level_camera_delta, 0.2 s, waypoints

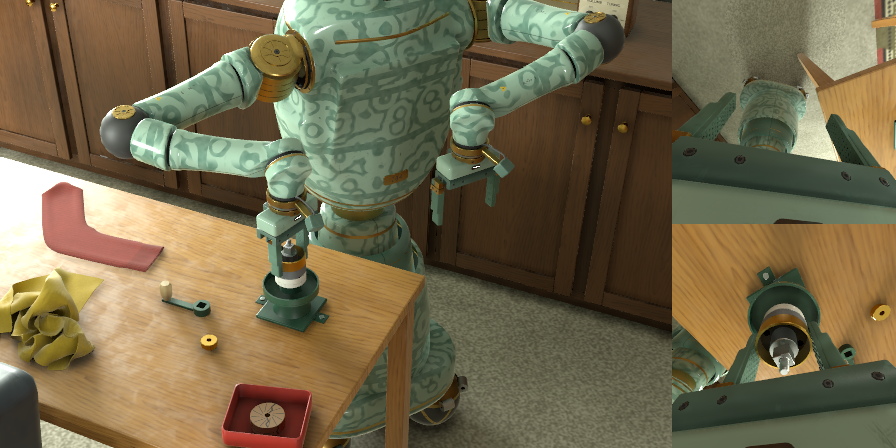R -94 1153 1477, 0 100 0, -65 0 -76, 56. L 232 1129 1603, 0 100 1, -87 0 -49, 110. Camera 1268, -1 59 81, 100 1 0

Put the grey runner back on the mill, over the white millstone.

R500500501500500500516 L500500500
